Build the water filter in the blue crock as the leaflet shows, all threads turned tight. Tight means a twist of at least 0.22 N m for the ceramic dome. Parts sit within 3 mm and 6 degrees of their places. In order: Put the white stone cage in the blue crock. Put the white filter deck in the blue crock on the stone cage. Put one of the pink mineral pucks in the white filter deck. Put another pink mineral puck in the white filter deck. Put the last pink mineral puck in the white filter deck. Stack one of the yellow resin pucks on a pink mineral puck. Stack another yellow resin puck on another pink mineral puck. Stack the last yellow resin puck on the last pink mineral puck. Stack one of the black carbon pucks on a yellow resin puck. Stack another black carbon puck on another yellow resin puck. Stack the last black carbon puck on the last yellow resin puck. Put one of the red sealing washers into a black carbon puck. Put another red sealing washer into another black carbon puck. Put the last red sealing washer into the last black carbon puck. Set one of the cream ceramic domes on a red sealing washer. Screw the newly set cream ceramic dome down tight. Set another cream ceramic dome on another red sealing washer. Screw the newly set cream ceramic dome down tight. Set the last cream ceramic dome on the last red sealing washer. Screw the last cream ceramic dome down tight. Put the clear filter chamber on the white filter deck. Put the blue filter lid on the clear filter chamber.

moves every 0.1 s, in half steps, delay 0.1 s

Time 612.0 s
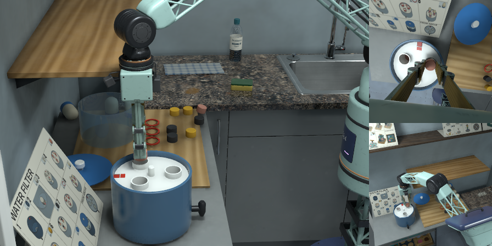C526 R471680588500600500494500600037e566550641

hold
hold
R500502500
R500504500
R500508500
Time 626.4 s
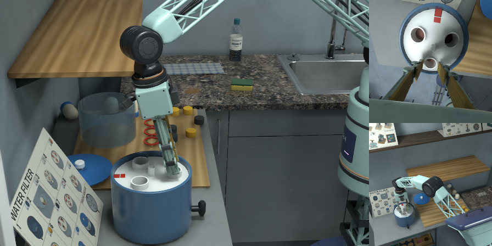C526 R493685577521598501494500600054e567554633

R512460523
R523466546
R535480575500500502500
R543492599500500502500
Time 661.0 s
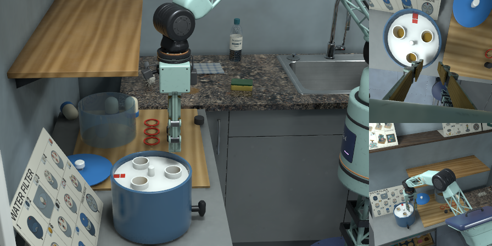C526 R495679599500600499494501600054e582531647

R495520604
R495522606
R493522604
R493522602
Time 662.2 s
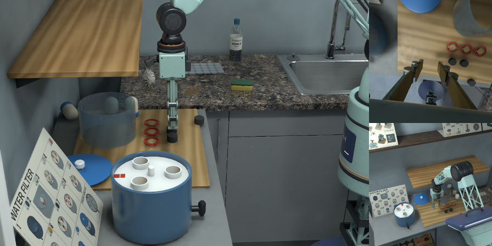C526 R491696667501600499494501600054e573527682

R497534598
R496538588
R497542576
R498544554
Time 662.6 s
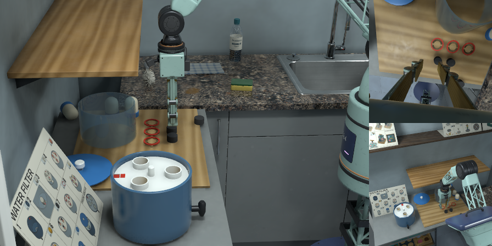C526 R491704688501600499494501600054e568530693

R500542534
R499534514
R500524504
R500510500
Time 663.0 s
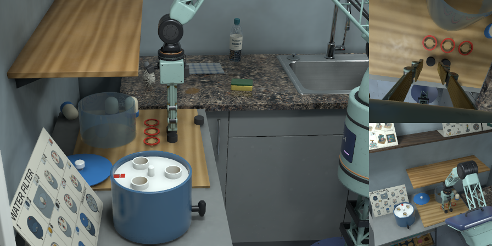C526 R490713694501600499494501600054e563535698

hold
R500500500
hold
R500502500
R500516500
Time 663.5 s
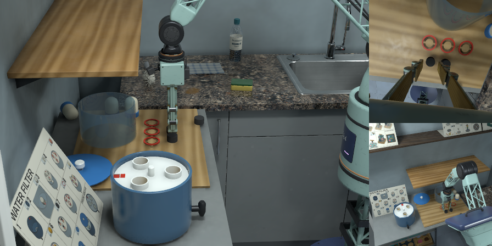C526 R491713694500600500494500600054e562536697

R500530500
R500538500
R500536500
R500528500
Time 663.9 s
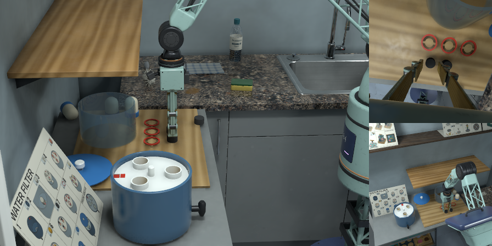C526 R491719694501600500494500600054e559539697

R500520500
hold
hold
hold
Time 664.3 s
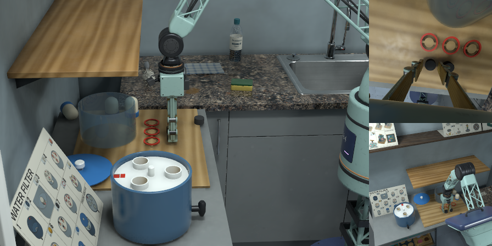C526 R490724694501600500494500600054e557542697

R500500500500500500469
hold
hold
hold
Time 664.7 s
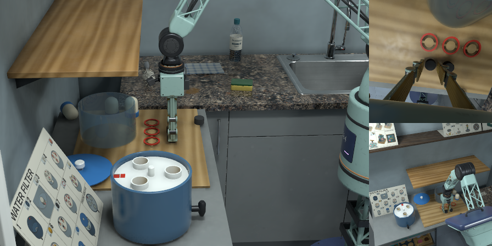C526 R490723694501600500494500600041e557542697

hold
hold
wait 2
R500484500
R500464496
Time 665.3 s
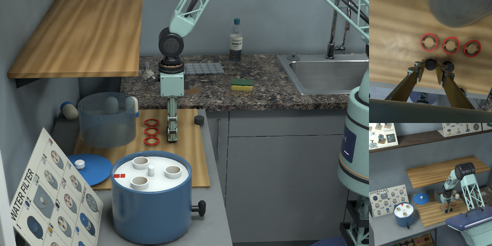C526 R490723694501600500494500600037e557542697

R502440478
R503428456500500500500
R505422428
R504424408
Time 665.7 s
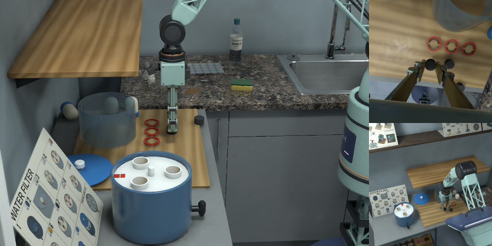C526 R491712690500600500494500600037e564534695

R505426394
R506428390
R506432388
R504434386
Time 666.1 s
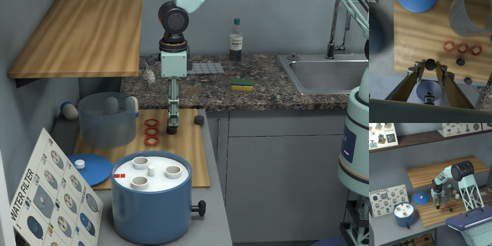C526 R492693665499600502494498600037e574526682

R504436386
R502438386
R500442384
R498446382
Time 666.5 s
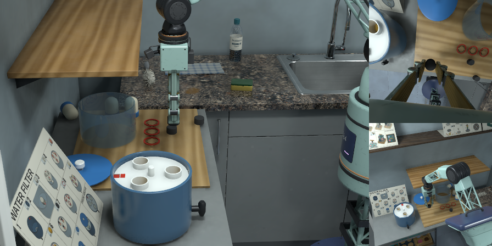C526 R493679640500600502494498600037e581523671

R494452379
R488460377
R481470374
R475478372
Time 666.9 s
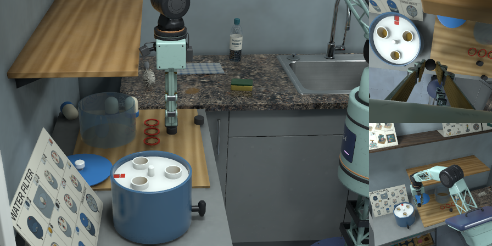C526 R492668613500600502494498600037e584525659

R467492373496500500500
R459504375
R452518380
R452528386
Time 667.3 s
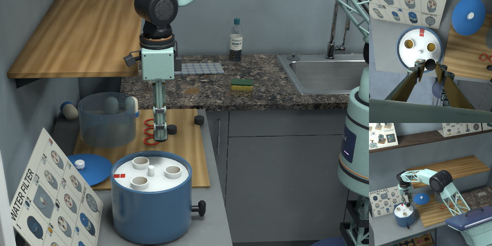C526 R484666586502600502494498600037e578536643

R453538401
R457542419
R466544442
R477544458
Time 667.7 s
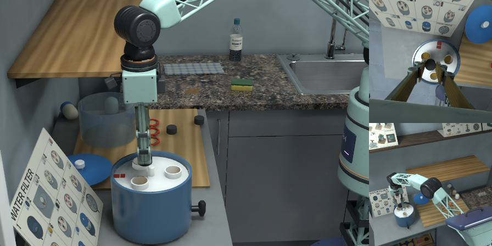C526 R475674567502600502494498600037e568555629

R488536477
R494528494
hold
R498504500
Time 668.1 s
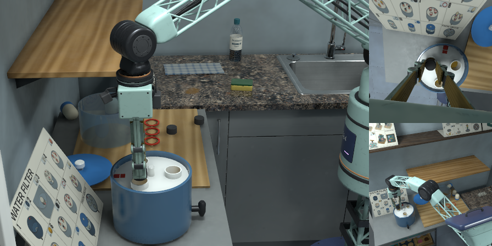C526 R473681562501600501494499600037e565562625

hold
R500502500
hold
R500502500
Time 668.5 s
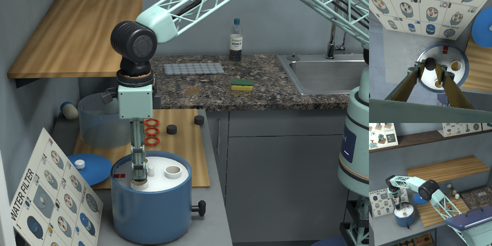C526 R473681562501600500494500600037e566561626

R498504500
R498508500
R500510500
R500510500
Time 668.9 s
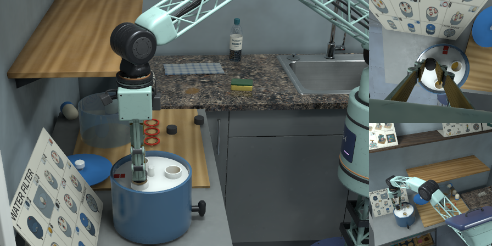C526 R472682562501600500494500600037e565562626

R500508500
R500510500
R500510500
R500510500
